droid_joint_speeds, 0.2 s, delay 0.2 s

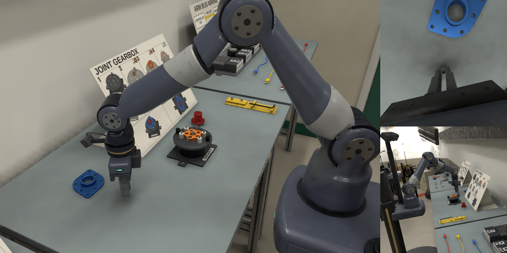R joints -23 49 74 0 57 -6, 541 202 23, 0 0 -100, 48 -87 0, 13. Torso joints 489. Base. Camera 129 710 584, 36 -78 -51, -91 -41 0

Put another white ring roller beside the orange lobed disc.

[0.06, -0.22, 0.11, 0.00, 0.07, 0.02, 0.93, 0.000, 0.000, 0.000, 0.00]
